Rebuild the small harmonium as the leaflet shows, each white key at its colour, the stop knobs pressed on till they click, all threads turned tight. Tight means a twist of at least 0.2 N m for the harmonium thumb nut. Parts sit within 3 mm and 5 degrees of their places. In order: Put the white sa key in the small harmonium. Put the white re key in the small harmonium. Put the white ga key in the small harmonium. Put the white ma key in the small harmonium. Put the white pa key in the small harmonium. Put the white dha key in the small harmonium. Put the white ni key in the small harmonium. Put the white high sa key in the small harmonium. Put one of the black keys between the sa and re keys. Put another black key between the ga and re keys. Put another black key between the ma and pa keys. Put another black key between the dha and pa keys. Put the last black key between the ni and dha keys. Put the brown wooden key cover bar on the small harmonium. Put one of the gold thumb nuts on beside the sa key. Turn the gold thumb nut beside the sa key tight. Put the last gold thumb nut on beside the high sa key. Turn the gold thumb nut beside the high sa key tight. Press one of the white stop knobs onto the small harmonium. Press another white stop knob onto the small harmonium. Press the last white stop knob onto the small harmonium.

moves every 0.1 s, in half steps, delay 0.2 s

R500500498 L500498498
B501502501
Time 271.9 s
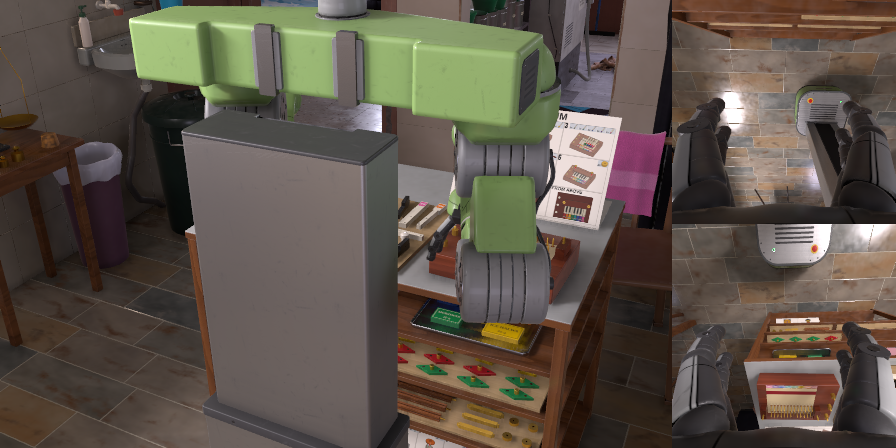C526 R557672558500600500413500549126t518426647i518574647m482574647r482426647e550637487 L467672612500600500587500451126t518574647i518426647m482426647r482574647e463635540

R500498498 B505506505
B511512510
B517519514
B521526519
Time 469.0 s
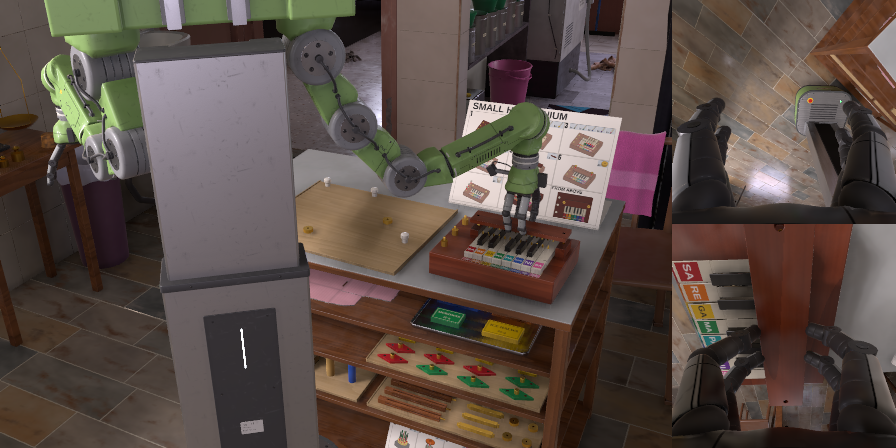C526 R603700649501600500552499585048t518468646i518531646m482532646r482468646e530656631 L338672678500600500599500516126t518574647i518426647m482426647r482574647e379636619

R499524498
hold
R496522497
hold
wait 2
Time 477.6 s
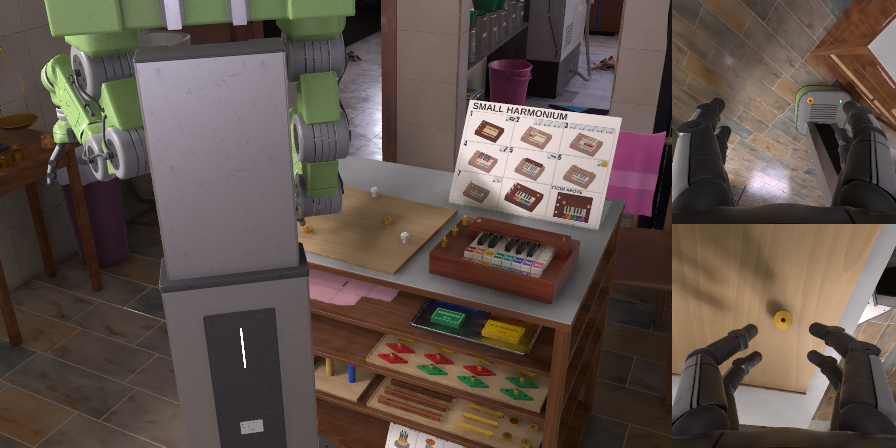C526 R469714699500600500469500405056t519464646i518536647m482536647r482464647e484666625 L338672678500600500599500516126t518574647i518426647m482426647r482574647e379636619

hold
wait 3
R500512500t500505500i500495500m500495500r500505500
R498528501
R500538500t500505500i500495500m500495500r500505500
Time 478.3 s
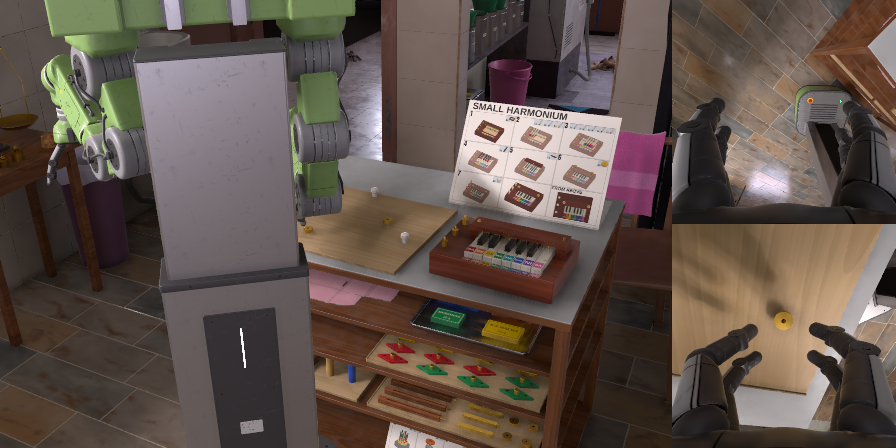C526 R469714699500600500469500405056t519464646i518536647m482536647r482464647e484666625 L338672678500600500599500516126t518574647i518426647m482426647r482574647e379636619

R500540500t500505500i500495500m500495500r500505500
R499530498t500505500i500495500m500495500r500506500
R501516497t500505500i500495500m500494500r500506500
Rt500505500i500494500m500494500r500506500
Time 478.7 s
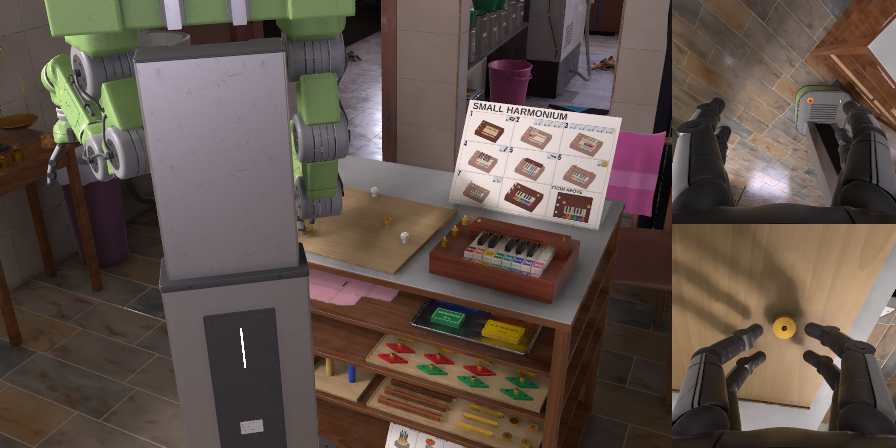C526 R469722700500600500469500405044t519470647i518530647m482530647r482470647e484667625 L338672678500600500599500516126t518574647i518426647m482426647r482574647e379636619

Rt500505500i500494500m500494500r500506500
Rt500505500i500494500m500494500r500506500
Rt500505500i500494500m500494500r500506500
Rt500505500i500494500m500494500r500506500
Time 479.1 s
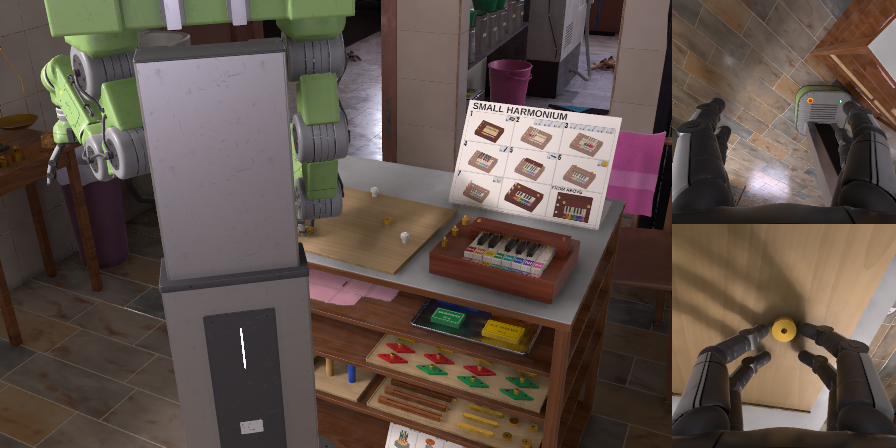C526 R469723700500600500469500405033t519476647i518525647m482525647r482476647e484667624 L338672678500600500599500516126t518574647i518426647m482426647r482574647e379636619

Rt500505500i500494500m500494500r500506500
Rt500502500i500499500m500494500r500506500
Rt500499500m500494500r500506500
Rm500494500r500506500
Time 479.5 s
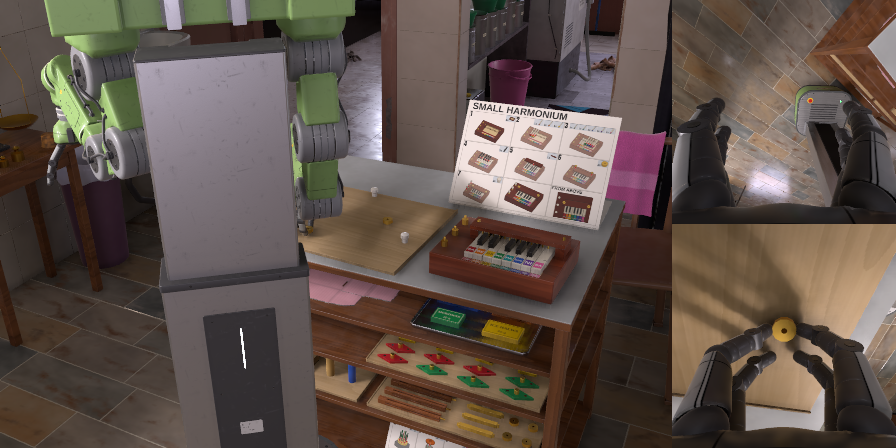C526 R469723700500600500469500405023t519481647i518520647m482519647r482482647e484667625 L338672678500600500599500516126t518574647i518426647m482426647r482574647e378636619

Rm500494500r500506500
Rm500494500r500506500
Rm500494500r500506500
Rm500494500r500506500
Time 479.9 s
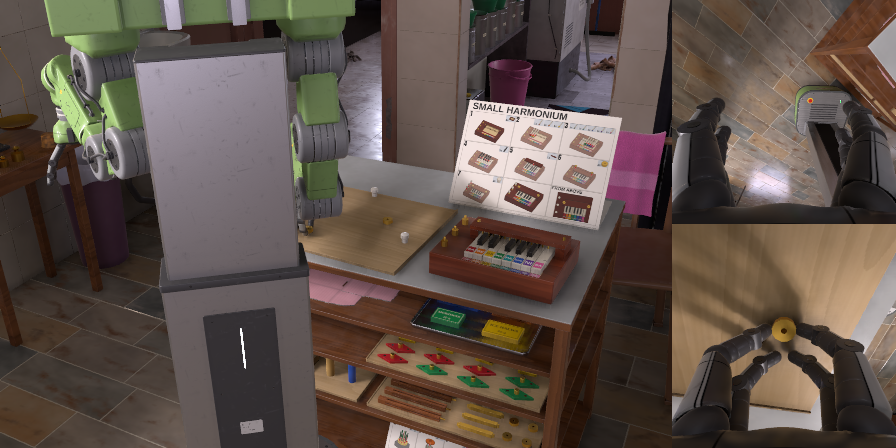C526 R469723700500600500469500405024t519480647i518521647m482511647r482490647e484667625 L338672678500600500599500516126t518574647i518426647m482426647r482574647e378636619

Rt500504499i500495498m500496498r500504498
Rt500507498i500489497m500492496r500508496
Rt500511496i500485495m500488493r500512493
hold
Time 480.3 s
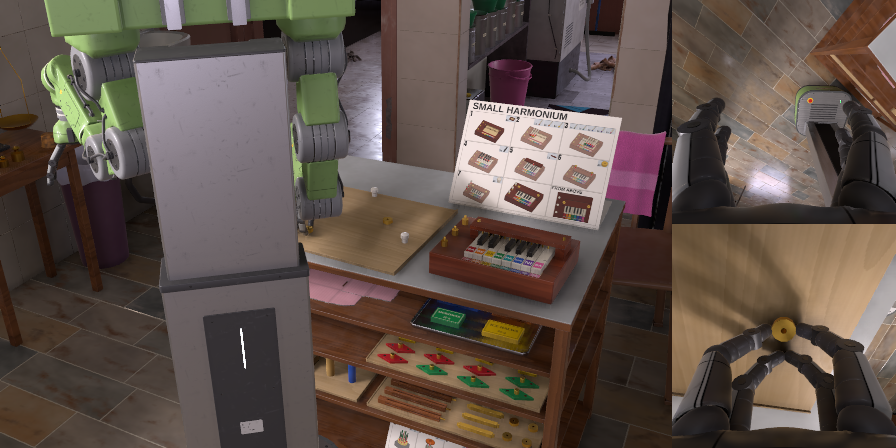C526 R469723700500600500469500405024t519480647i518520647m482507647r482494647e484667625 L338672678500600500599500516126t518574647i518426647m482426647r482574647e378636619

Ri500486495m500488494r500512494
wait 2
R502494499
R502488499
R511482495500498500500
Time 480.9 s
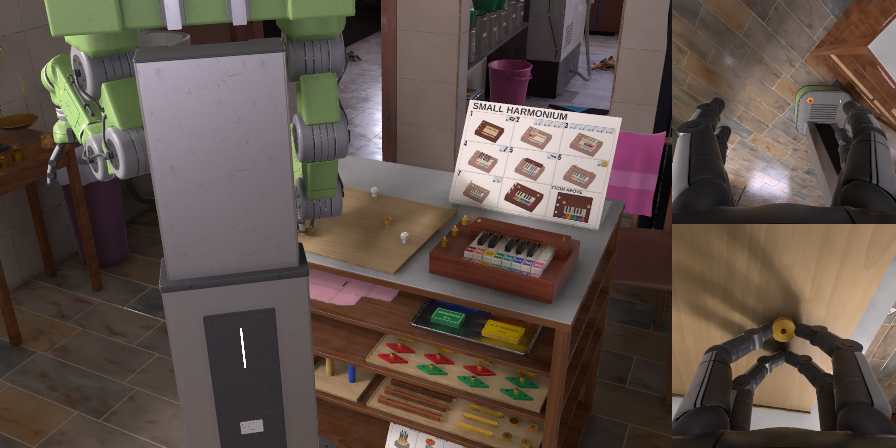C526 R469724700500600500469500405020t519482646i518518646m482506646r482495646e484668624 L338672678500600500599500516126t518574647i518426647m482426647r482574647e379636619

R526480490500494500500
R552476480500490500500
R581472470500486500500
R602472463500482500500
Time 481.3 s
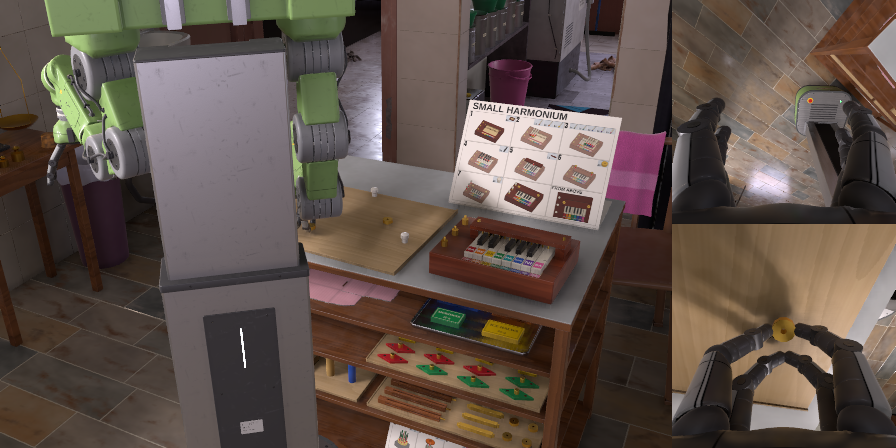C526 R472721699500600500471500404020t519482646i518518646m482506646r482495646e485667623 L338672678500600500599500516126t518574647i518426647m482426647r482574647e379636619

R612470460500480500500
R617470458499478498500
R617470458499478498500
R615468459499478498500
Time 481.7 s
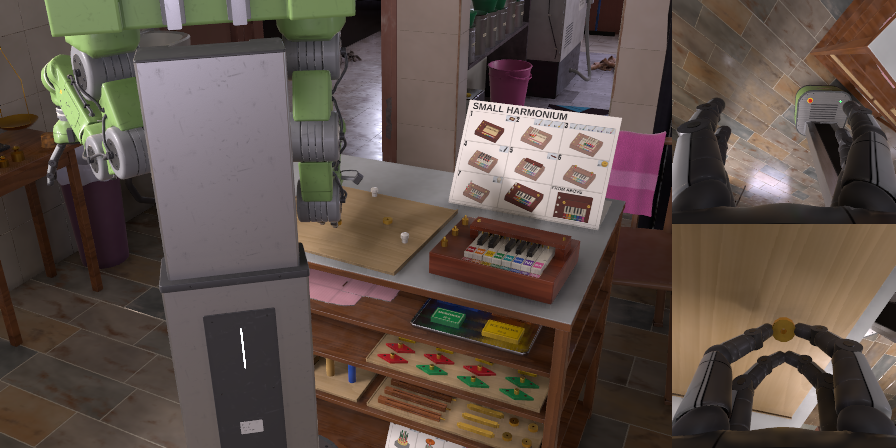C526 R492715692499600501483500401020t519482646i518518646m482506646r482495646e485665616 L338672678500600500599500516126t518574647i518426647m482426647r482574647e379636619

R615468459498478496500
R615468459498478496500
R617470458499480498500
R617472458499480498500
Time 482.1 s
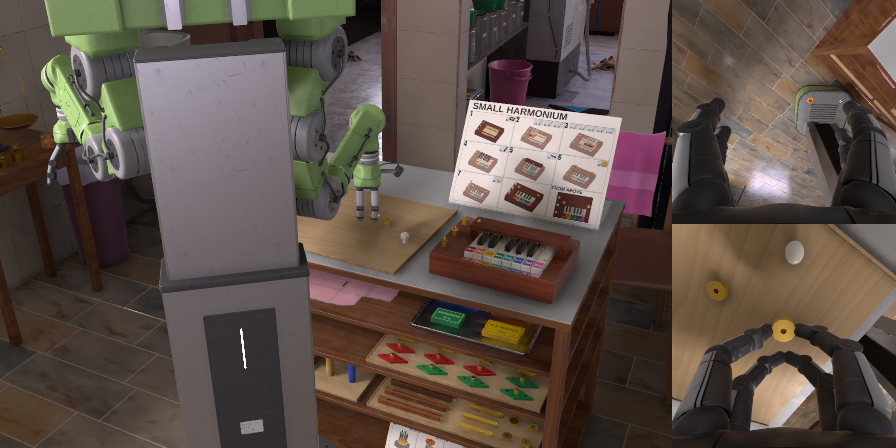C526 R516708683499600501499501400020t519482646i518518646m482506646r482495646e482662616 L338672678500600500599500516126t518574647i518426647m482426647r482574647e378636619

R617472458498478496500
R617474458498478496500
R615476459499478498500
R615480459499480498500
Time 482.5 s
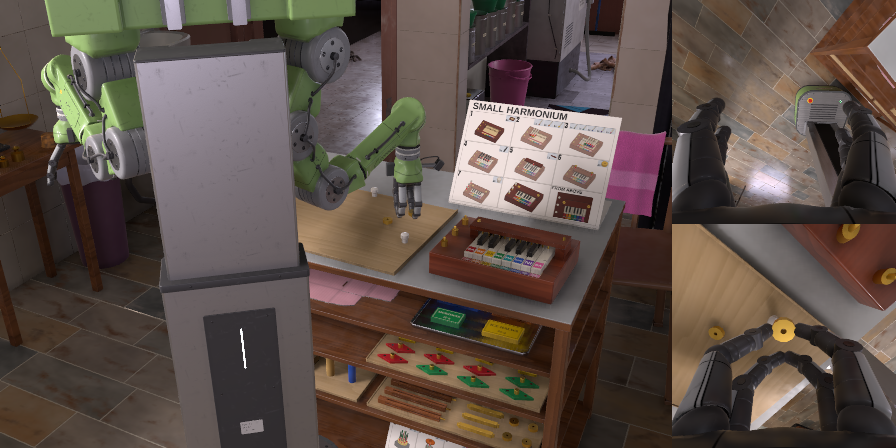C526 R540702674499600500515501401020t519482646i518518646m482506646r482495646e487658622 L338672678500600500599500516126t518574647i518426647m482426647r482574647e378636619

R611484458499480498500
R596490464499482498500
R579492471500486496500
R552496480500490496500
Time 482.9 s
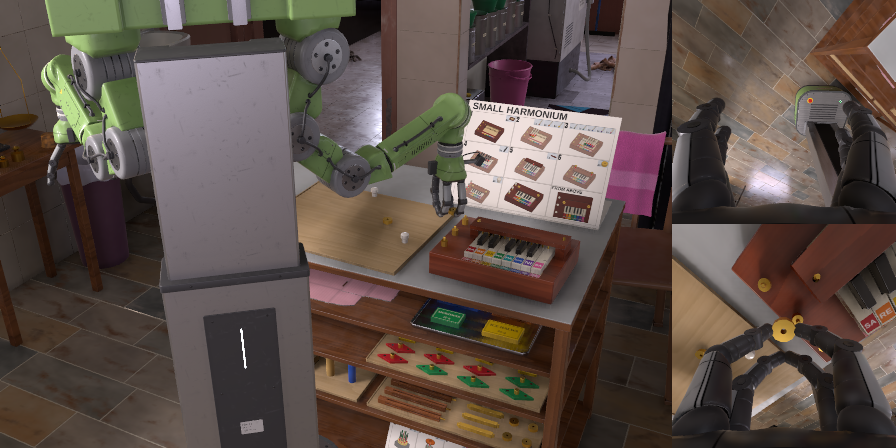C526 R564698665498600500529501404020t519482646i518518646m482506646r482495646e500654629 L338672678500600500599500516126t518574647i518426647m482426647r482574647e378636619

R528498489499494498500
R511498495
hold
hold
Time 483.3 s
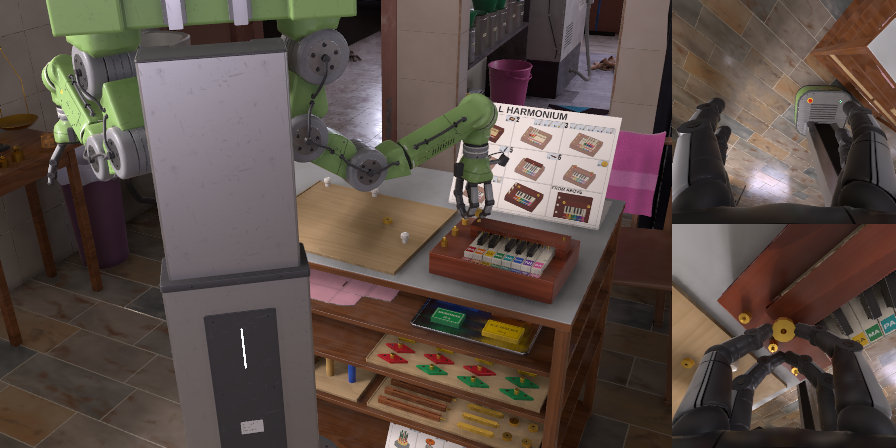C526 R576698661499600500537500407020t519482646i518518646m482506646r482495646e508652631 L338671678500600500599500516126t518574647i518426647m482426647r482574647e378636619

hold
hold
hold
R496500497
hold
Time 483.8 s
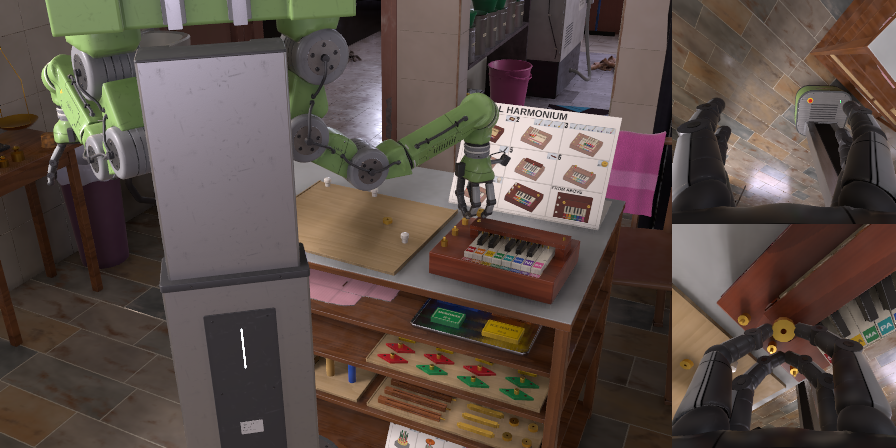C526 R577698661500600500537500407020t519482646i518518646m482506646r482495646e508652631 L338671678500600500599500516126t518574647i518426647m482426647r482574647e378636619

hold
hold
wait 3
R500502496502486499500
R500506496502472499500
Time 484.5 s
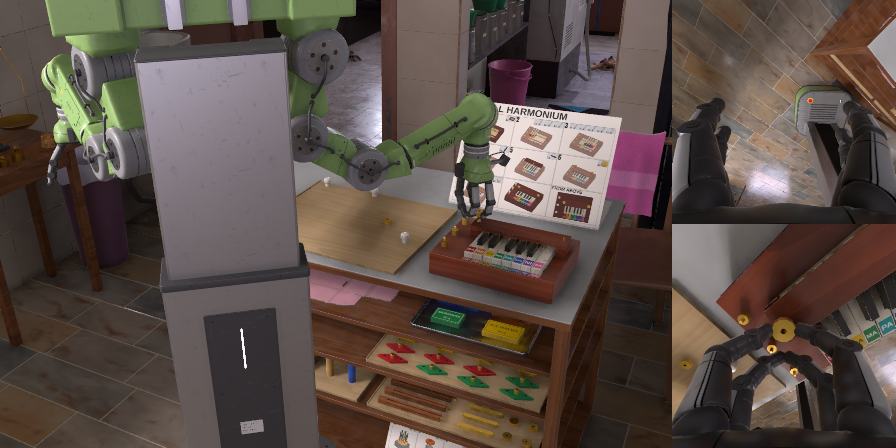C526 R576698661500600500537500407020t519482646i518518646m482506646r482495646e508652631 L338671678500600500599500516126t518574647i518426647m482426647r482574647e378636619

R501508493500464500500
R501508493500462500500
R502508495500468500500
R503506496500478500500
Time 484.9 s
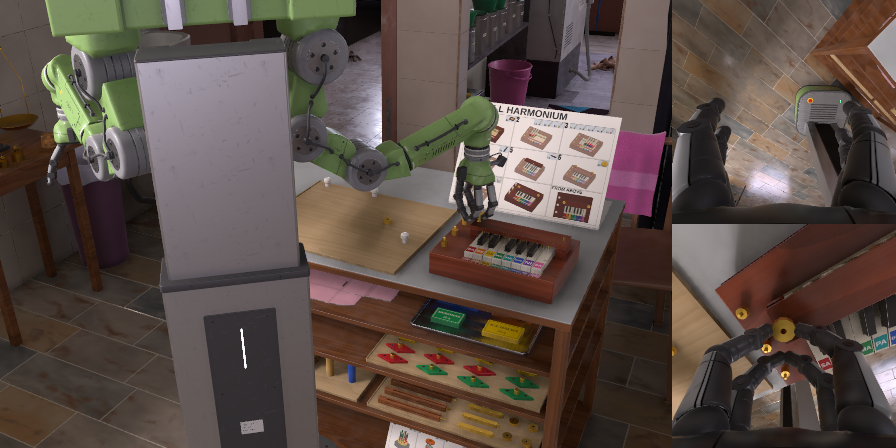C526 R577699660500600500555500417020t519482646i518518646m482506646r482495646e508652630 L338671678500600500599500516126t518574647i518426647m482426647r482574647e378636619

R501504497502488499500
hold
hold
hold
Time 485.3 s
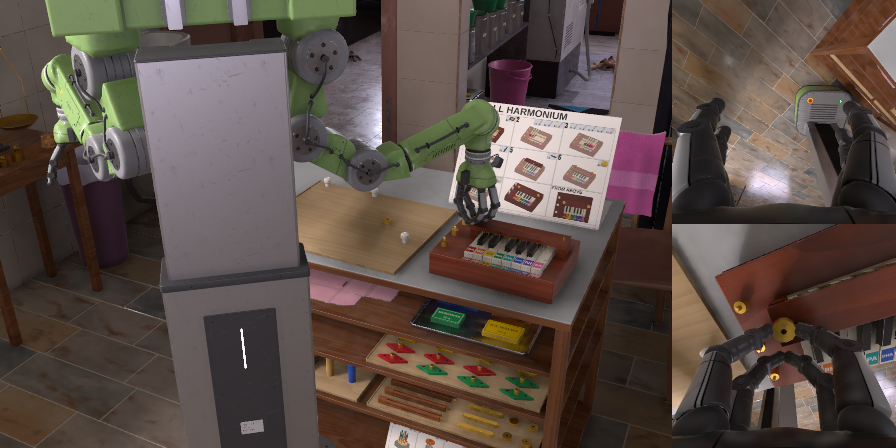C526 R577701659500600500566500425020t519482646i518518646m482506646r482495646e507652630 L338671678500600500599500516126t518574647i518426647m482426647r482574647e379636619

R496500502500524500500
R494500505500552500500
R494500512500584500500
R494500516500606500500
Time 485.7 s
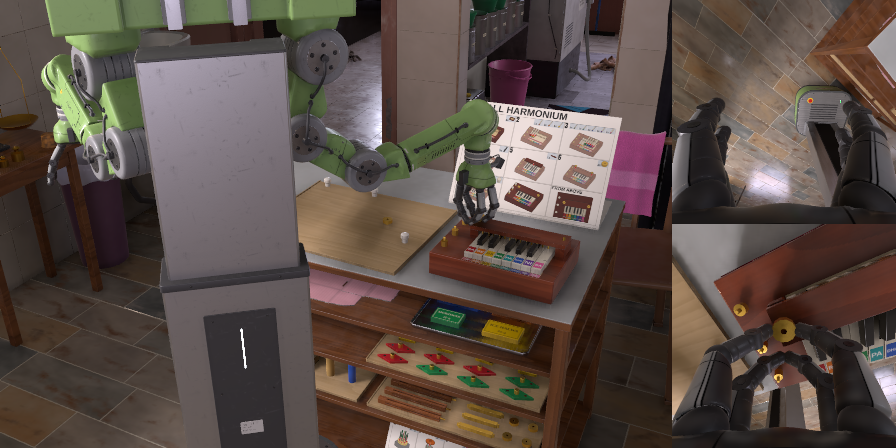C526 R577701660500600500557500418020t519482646i518518646m482506646r482495646e507652630 L338671678500600500599500516126t518574647i518426647m482426647r482574647e378636619

R497500517500616500500
R501500517500620500500
R505500515501620502500
R509500514501620502500
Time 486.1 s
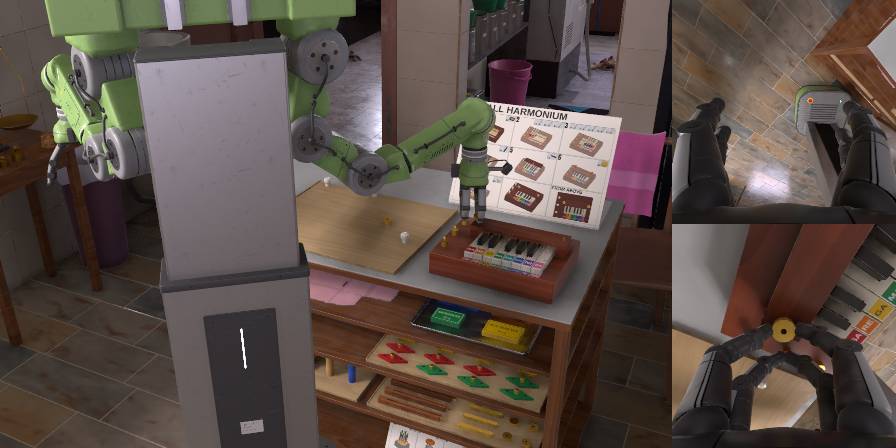C526 R576701663501600500483500401020t519482646i518518646m482506646r482495646e508655631 L338671678500600500599500516126t518574647i518426647m482426647r482574647e378636619

R511500510501618502500
R514500507503618501500
R515500504503620501500
R515498499503620501500
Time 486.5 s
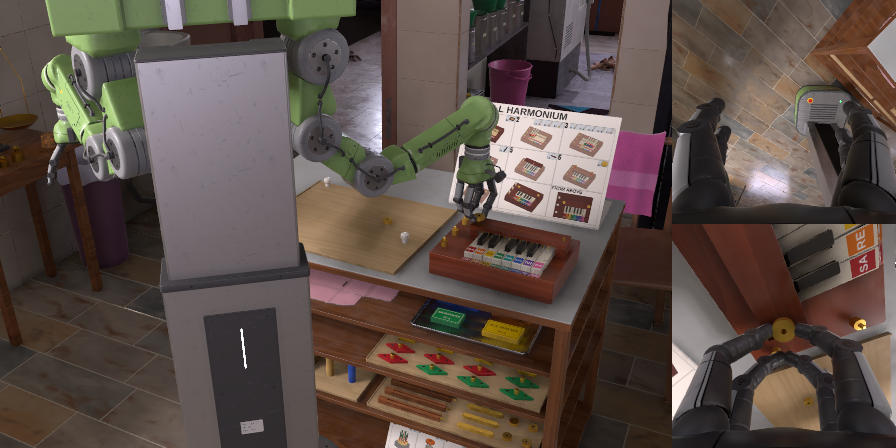C526 R578701666500600500413500450020t519482646i518518646m482506646r482495646e511657633 L338671678500600500599500516126t518574647i518426647m482426647r482574647e378636619

R515498495504618500500
R516498492504618498500
R512498488504620498500
R510498484503620496500
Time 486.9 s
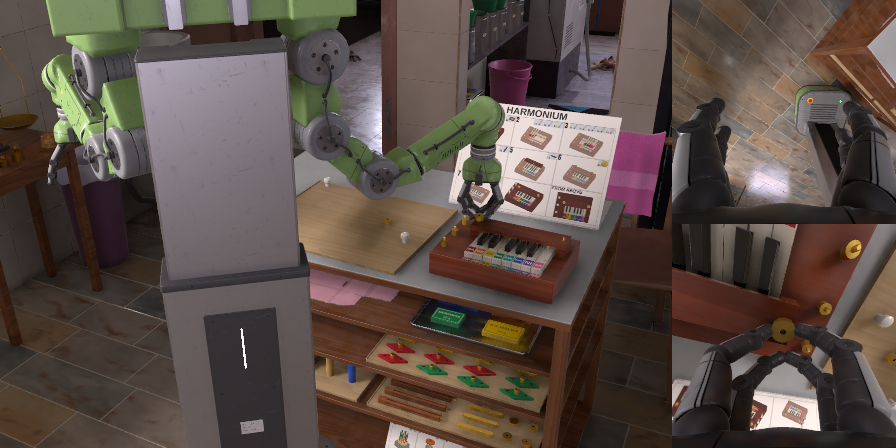C526 R582701667501600503406500535020t519482646i518518646m482506646r482495646e514659634 L338671678500600500599500516126t518574647i518426647m482426647r482574647e378636619

R508498483503620496500
R504498480503620496500
R500498480501620497500
R496498482501618497500
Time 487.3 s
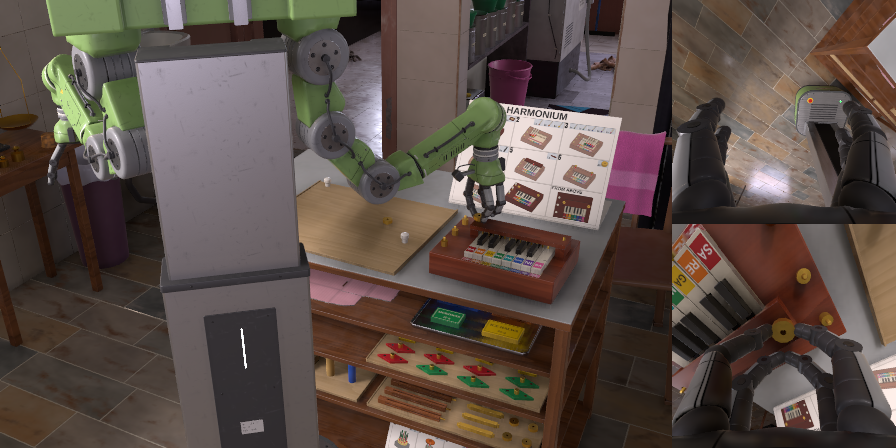C526 R585701664505600502468500595020t518482646i518518646m482506646r482495646e514661634 L338671678500600500599500516126t518574647i518426647m482426647r482574647e379636619

R491498482499618498500
R490498483500618500500
R487500486500620500500
R483498488500620500500
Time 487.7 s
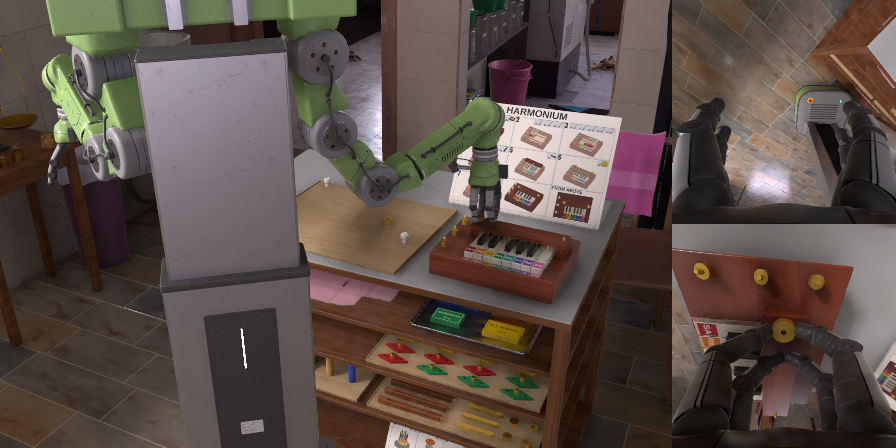C526 R584701660506600496552500585020t518482646i518518646m482506646r482495646e514663633 L338671678500600500599500516126t518574647i518426647m482426647r482574647e379636619

R480498492500618500500
R482500495500614500500
R486498498500594500500
R488498499500568500500
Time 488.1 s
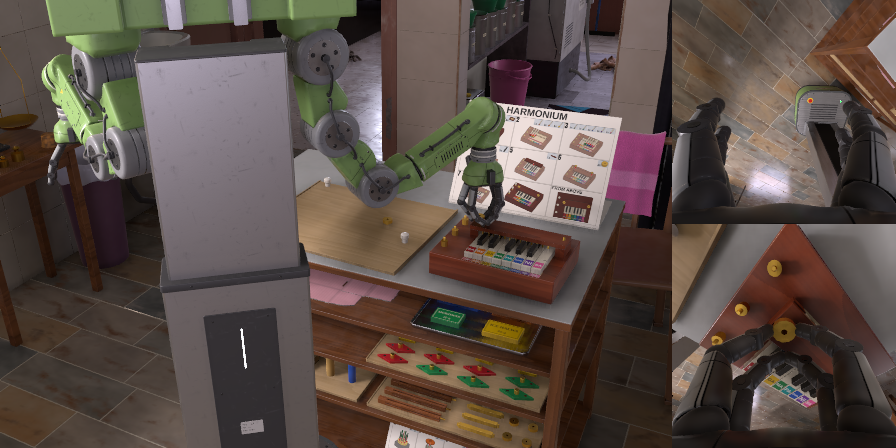C526 R581701658501600493599500514020t518483646i518519646m482506646r482495646e514663633 L338671678500600500599500516126t518574647i518426647m482426647r482574647e378636619

R493498499500538500500
hold
hold
hold
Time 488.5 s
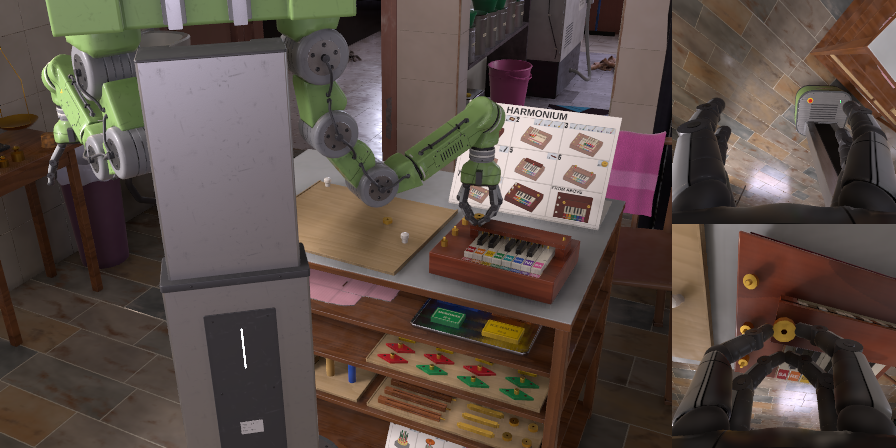C526 R579701658498600493596500472020t519483646i518519646m482506646r482495646e514663633 L338671678500600500599500516126t518574647i518426647m482426647r482574647e378636619

R501498497500474500500t500505498i500493498m500494497r500506497
R505498497500448500500t500501500i500499500m500499500r500501500
R511498499500418500500t500499500i500501500m500501500r500499500
R513496500500396500500t500498500i500501500m500502500r500498500
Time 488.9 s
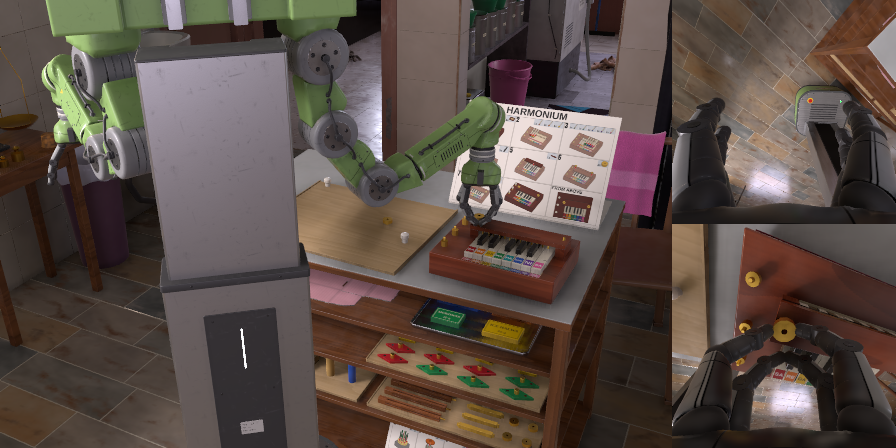C526 R580701658499600493599500484021t519482646i518519647m482506646r482494646e514663633 L338671678500600500599500516126t518574647i518426647m482426647r482574647e378636619

R514496502500384500500t500498500i500502500m500502500r500498500
R513498505500384500500t500497500m500503500r500497500
R511498508503384501500t500493500i500507499m500512500r500488500
R510498511500384500500t500495500i500505500m500514500r500485500
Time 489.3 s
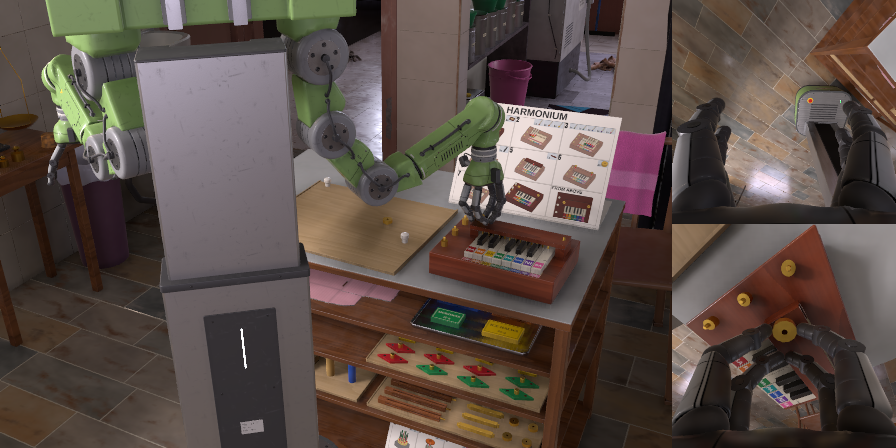C526 R583700659504600494582500557026t519480646i518522647m482509646r482492646e514662633 L338671678500600500599500516126t518574647i518426647m482426647r482574647e378636619

R506496513500382500500t500498500i500503500m500512500r500487500
R501498515500382500500t500501500i500498500
R498498514502384499500m500503500
R495498513502384499500
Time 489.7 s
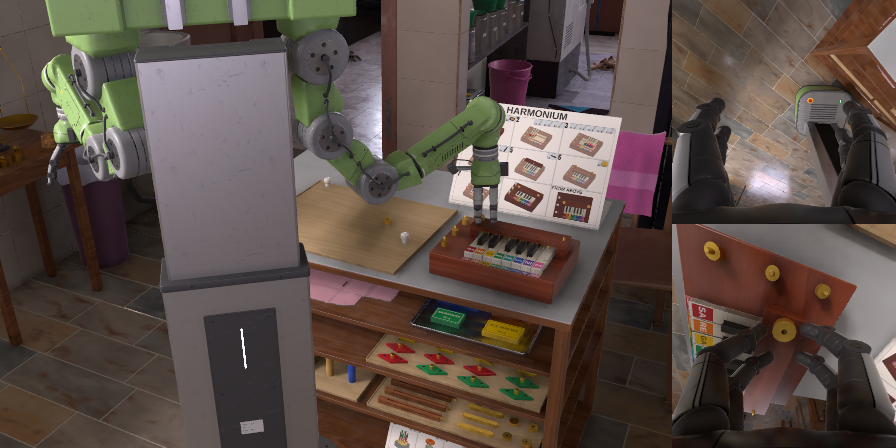C526 R585700662506600499510500599036t519475646i518526647m482522646r482479646e514661633 L338671678500600500599500516126t518574647i518426647m482426647r482574647e378636619

R492498511500384500500r500499500
R489498510500382500500
R485498510500382500500
R483498506500384500500
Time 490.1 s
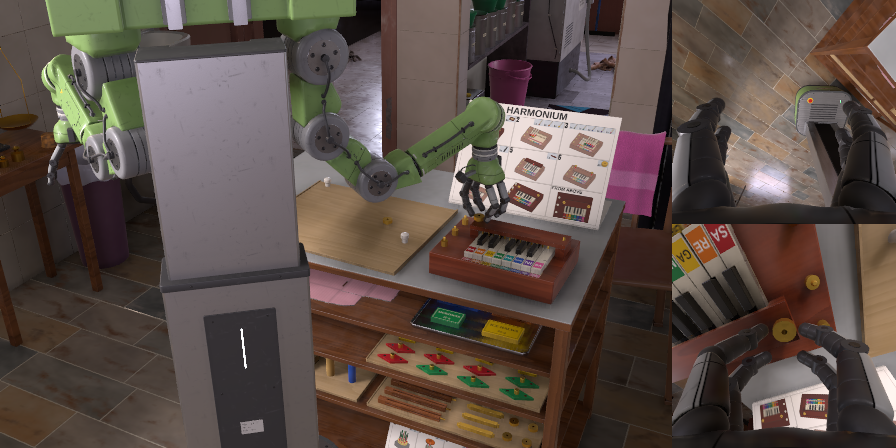C526 R584700665505600504431500572033t519476646i518524647m482523646r482477646e513660633 L338671678500600500599500516126t518574647i518426647m482426647r482574647e378636619

R483498501500384500500
R484498499502382499500
R484498494500382500500
R484498490500384500500
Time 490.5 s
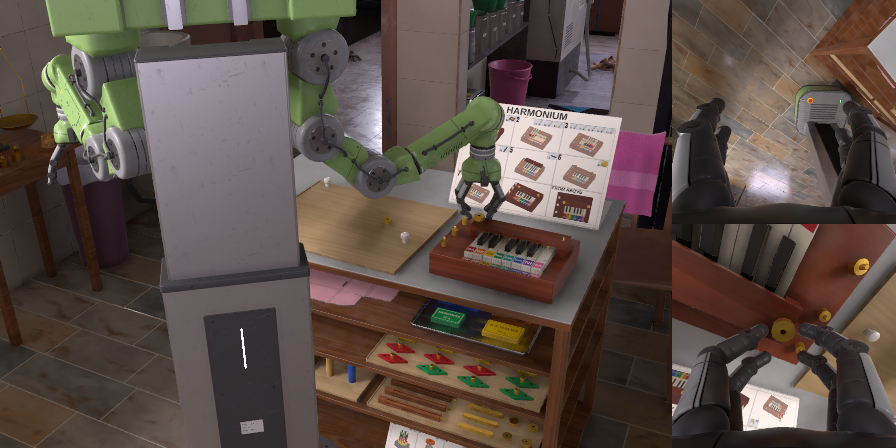C526 R580700667500600507400500494032t519476647i518524647m482523646r482476646e513657633 L338671678500600500599500516126t518574647i518426647m482426647r482574647e378636619

R486498489500384500500
R487500486500386500500
R491500486500406500500
R495500489500434500500
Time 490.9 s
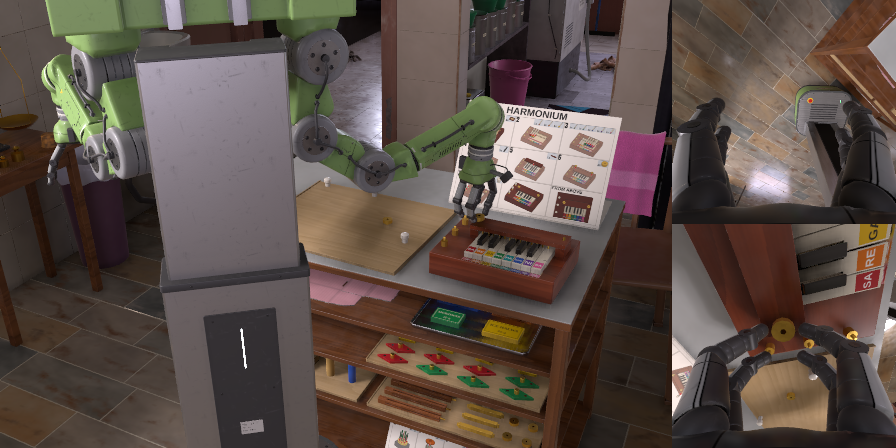C526 R577700665495600504439500420032t519476646i518524647m482523646r482476646e512654632 L338671678500600500599500516126t518574647i518426647m482426647r482574647e378636619

R498500492500464500500
hold
hold
Re500478500
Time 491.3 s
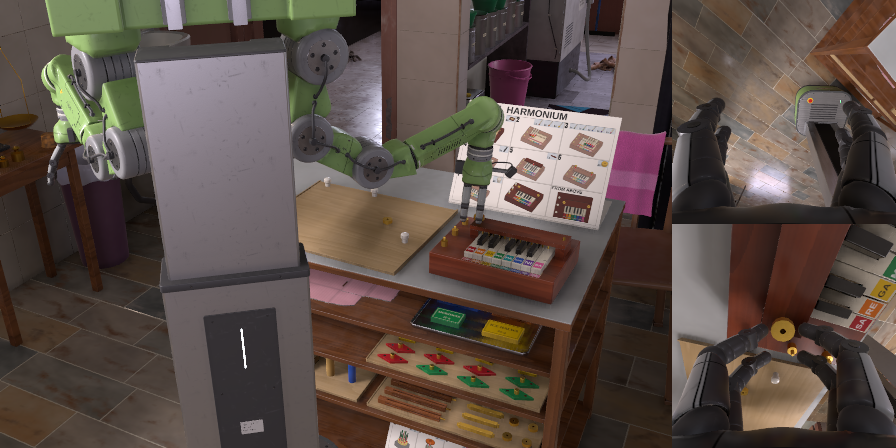C526 R576700663493600501476500403032t519476646i518524647m482523646r482476646e511651632 L338671678500600500599500516126t518574647i518426647m482426647r482574647e378636619

Re497482499
R497498499
hold
Rt500503500i500497500m500498500r500502500
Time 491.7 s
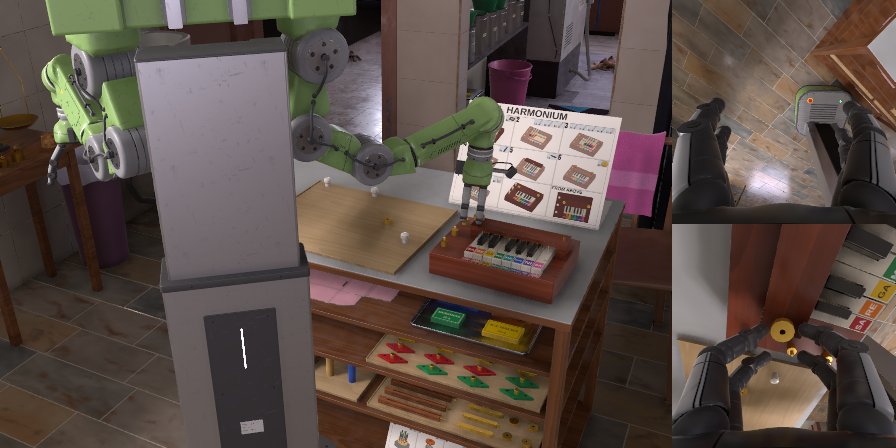C526 R576700663493600501477500403032t519476647i518524647m482523646r482476646e511649632 L338671678500600500599500516126t518574647i518426647m482426647r482574647e379636619

Rt500505500i500495500m500496500r500504500
hold
Rt500505500i500495500m500496500r500504500
R499498498500506500500t500501500i500499500m500500501r500501500
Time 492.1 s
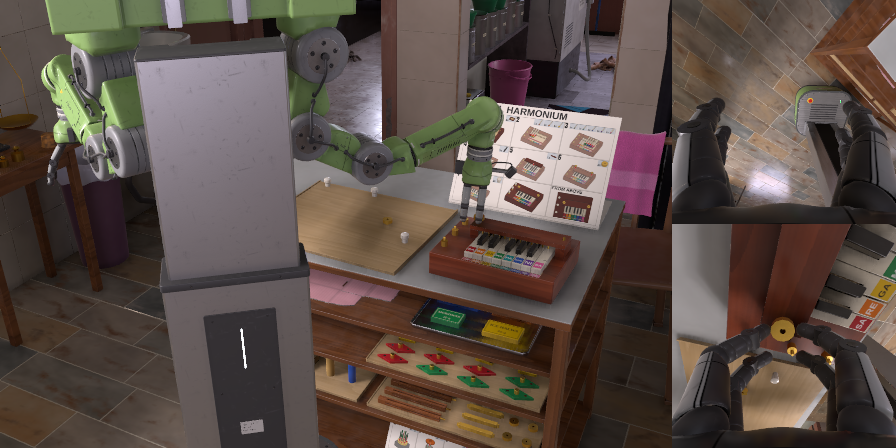C526 R576700663493600501477500403028t519478646i518522647m482522646r482478646e511649632 L338671678500600500599500516126t518574647i518426647m482426647r482574647e379636619

R501498502500526500500t500506498i500491497m500492498r500508498
R502500504500550500500t500513494i500481492m500483493r500517493
R506498508500580500500t500518492i500476489m500477489r500522490
R509498509500604500500t500516494i500479491m500485493r500515493
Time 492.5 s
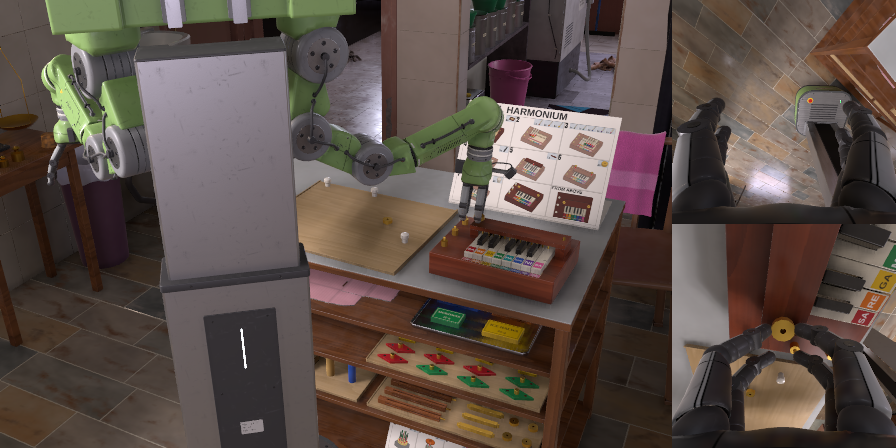C526 R576700664493600502464500407022t519480647i518518646m482516646r482484645e511649632 L338672678500600500599500516126t518574647i518426647m482426647r482574647e379636619

R511498508502616499500m500493498r500507498
R513498505502618499500t500514495i500481493m500495499r500506499
R514498502500618500500t500513495i500482493m500496499r500504499
R514498498500616500500t500512496i500484494m500497499r500503499
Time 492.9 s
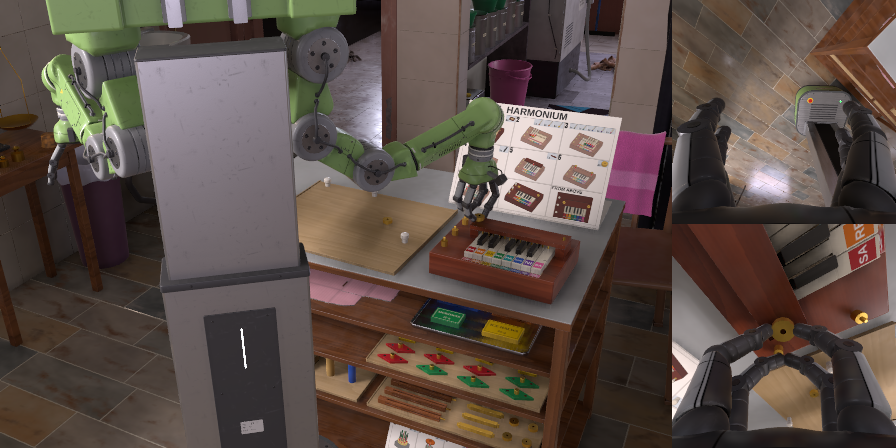C526 R579700666497600506410500457020t519481646i518517646m482506642r482494641e511653632 L338671678500600500599500516126t518574647i518426647m482426647r482574647e379636619

R515498495500618500500t500511496i500486495m500499499r500501499
R514498491500618500500t500510497i500488496m500501500r500499500
R512498488500618500500t500509497i500489496
R510498484500618500500t500508498i500489497m500502501r500498501
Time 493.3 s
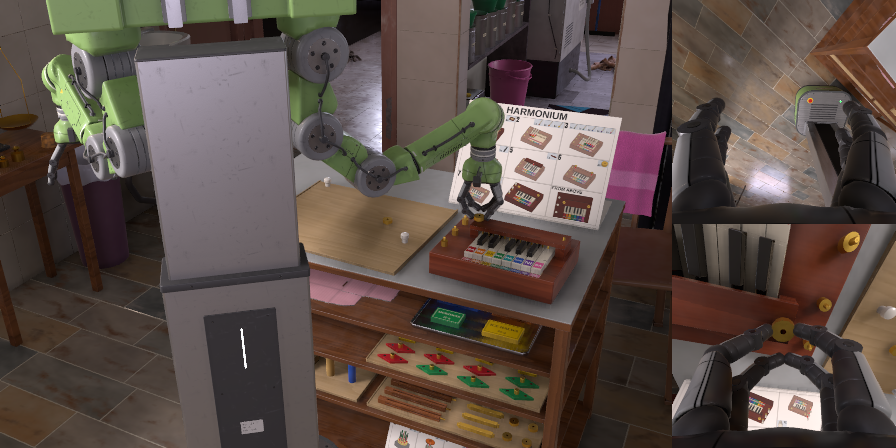C526 R582700666503600506409500541020t518481646i518518646m482507642r482493642e512656632 L338671678500600500599500516126t518574647i518426647m482426647r482574647e379636619

R507498481500618500500i500490497
R502498481500616500500r500498501
R500500480500616500500t500506498i500490497m500502501r500498501
R496500482500618500500t501505498i500492497m500503501r500497501
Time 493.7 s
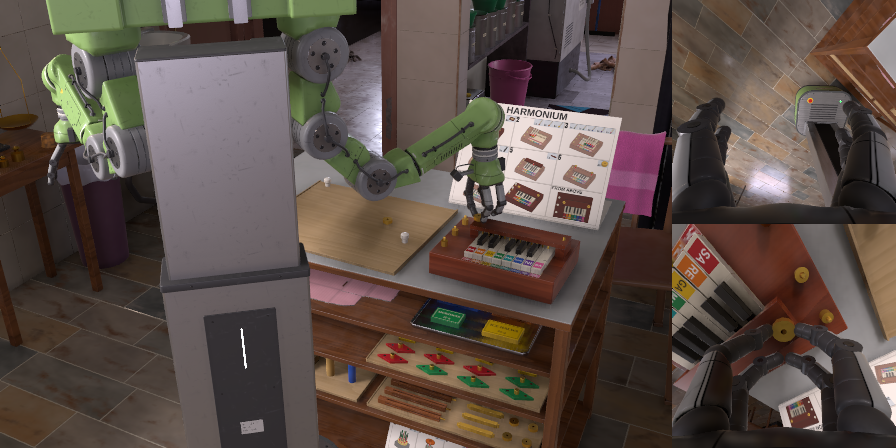C526 R585700663507600502472500596021t518482647i518519647m482508643r482492643e513659633 L338671678500600500599500516126t518574647i518426647m482426647r482574647e379636619

R491500482500618500500t501504499i499493498m500504502r500496502
R490500483500616500500i499494498m500504501r500496501
R487498486500616500500i499493498
R483500488501618502500i499493498
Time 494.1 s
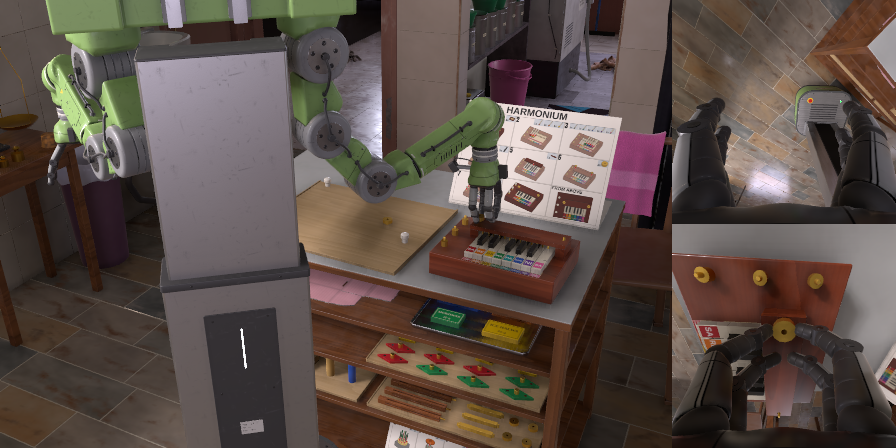C526 R584700660506600496555500584022t519482647i518519647m482512644r482488644e513660633 L338671678500600500599500516126t518574647i518426647m482426647r482574647e379636619

R483500492500618500500i499492498
R482500495500612500500t500504498i499491497m500499499r500501499
R486498498500592500500t500505498i499490497m500498500r500502500
R488498499500568500500i499491497
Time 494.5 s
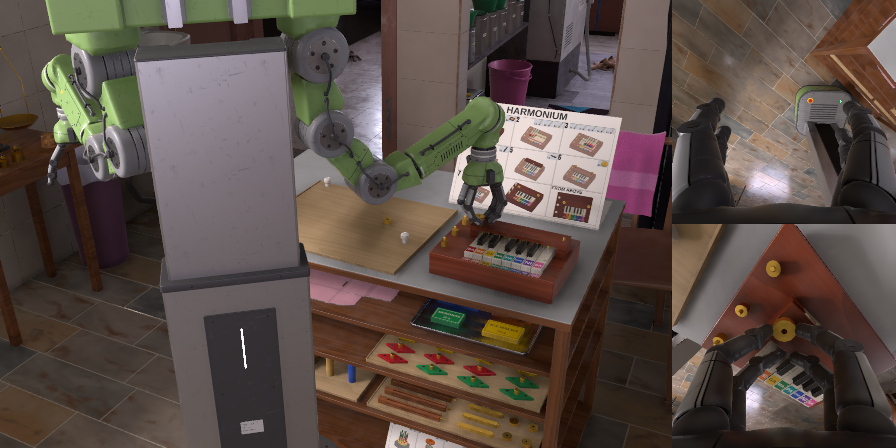C526 R581700658501600493599500512022t519482647i518519647m482514645r482486645e513661633 L338671678500600500599500516126t518574647i518426647m482426647r482574647e379636619

R493500499500536500500t500507498i499488496m500496499r500504499
Ri499488496
R499498498t500506498i499489497m500498499r500502499
Rt500505498i499490497m500501500r500499500
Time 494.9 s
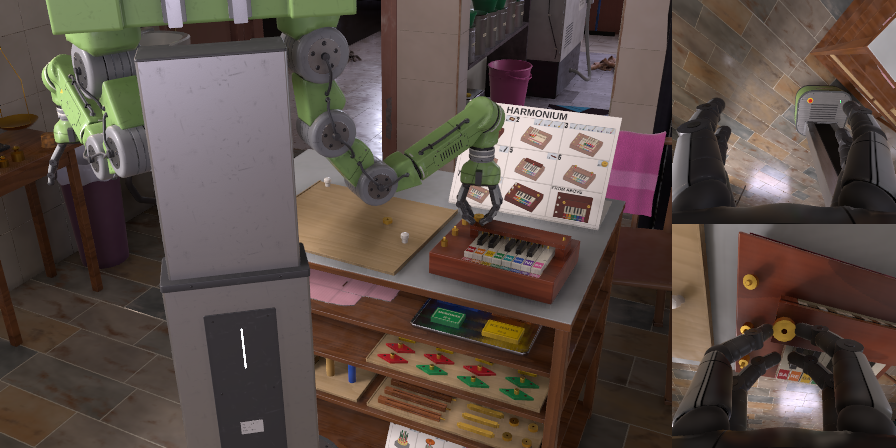C526 R579701658498600493596500471021t519482647i518519646m482511644r482489644e513662633 L338671678500600500599500516126t518574647i518426647m482426647r482574647e379636619

R499498498500496500500t500504498i499493498
R503498496500476500500t500501499i500498499m500501500r500499500
R505498497500450500500t500499500i500501500
R510496498500418500500m500501500
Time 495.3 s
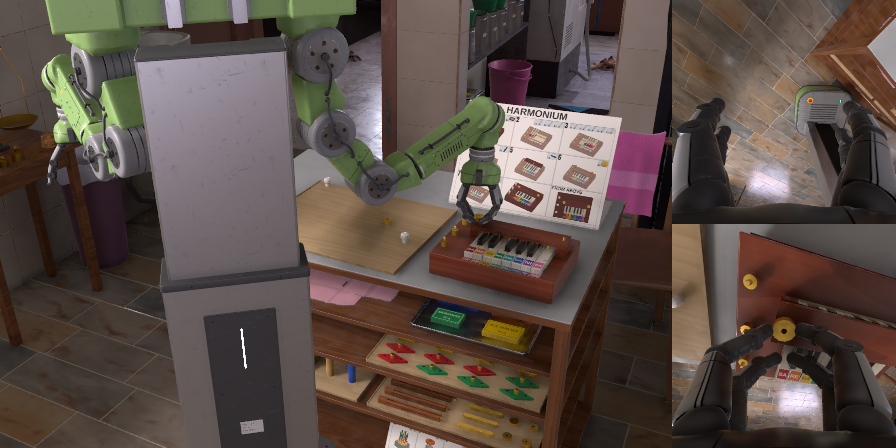C526 R579700658498600493597500474021t519482646i518519647m482511644r482489644e513662633 L338671678500600500599500516126t518574647i518426647m482426647r482574647e379636619

R513496500500396500500t500498500i500502500m500502500r500498500
R515498504500386500500t500497500i500502500m500503500r500497500
R512498507500384500500t500495500i500505500m500507501r500492501
R511498508500382500500t500497500i500503500m500509502r500491502
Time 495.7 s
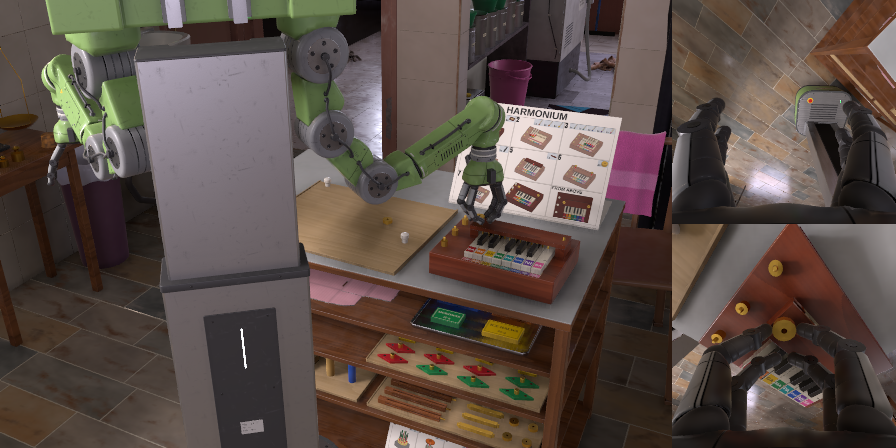C526 R582700658503600493593500537026t519480647i518522647m482512644r482489644e513661633 L338671678500600500599500516126t518574647i518426647m482426647r482574647e379636619

R508498512500382500500i500501500m500509502r500491502
R504498514500384500500r500494502
R502498513500384500500m500504501r500496501
R498498514502382499500r500498501
